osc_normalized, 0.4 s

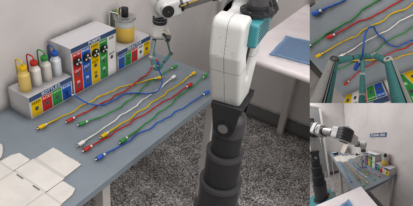R 450 -410 875, 0 0 -100, 92 38 0, 7, tips 0 -7 200, 8 6 200, -8 9 199. Base. Camera -275 1092 1795, 37 -75 -55, -89 -46 3

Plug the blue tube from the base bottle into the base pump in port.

[0.276, 0.321, 0.005, -0.018, -0.050, 0.452, 1.00, 0.000, 0.006, -0.005, 0.000, -0.001, -0.006, 0.006, -0.006, -0.005, 0.000, 0.000, 0.000]
